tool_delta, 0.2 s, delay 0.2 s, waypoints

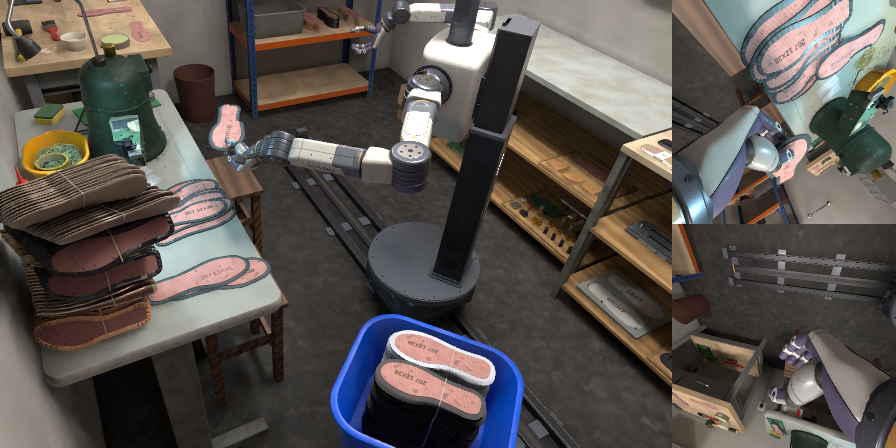R 126 804 2120, -98 16 13, 17 99 5, 47, tips 15 16 125, 21 78 126, 4 78 126, -12 78 121, -28 80 109. L -251 780 1220, -66 -10 74, 16 -99 1, 0, tips 15 -37 124, 21 -52 126, 4 -51 124, -12 -48 122, -27 -49 109. Base. Camera 1706, 4 65 76, 100 -6 0

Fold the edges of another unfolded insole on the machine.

R445485530508480495499t500501500i500499500m500500500r500500500l500500500 L400506567498480498500t502484494i499509496m500503499r500502499l499499500 B500500499
